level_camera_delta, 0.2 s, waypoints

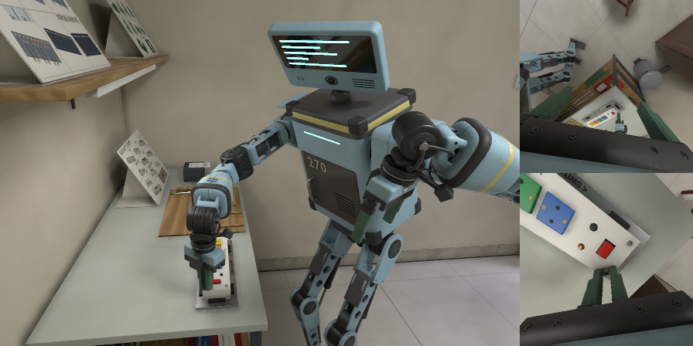R -144 654 830, 1 100 0, 83 0 -55, 14. L 241 352 639, -17 97 19, -74 0 -67, 110. Base. Camera 715, 1 35 94, 100 -2 0

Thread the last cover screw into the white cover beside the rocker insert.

R500500500500534500486 L500500500 B500500500
